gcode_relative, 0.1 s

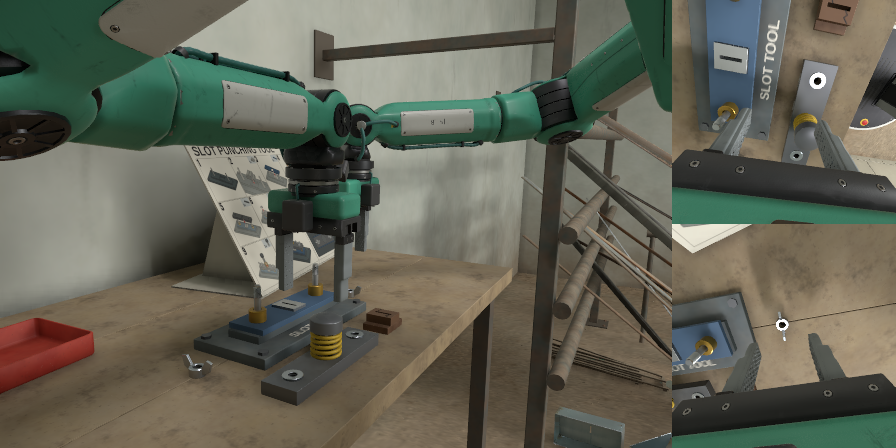R 617 -144 88, 1 1 -100, 21 -98 -1, 56. L 494 69 89, 1 0 -100, -98 -21 -1, 74. Base. Camera 41 507 274, 68 -72 -16, -73 -69 1

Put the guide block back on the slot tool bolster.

T2 G91 G1 X-11.0 Y3.7 Z-2.3
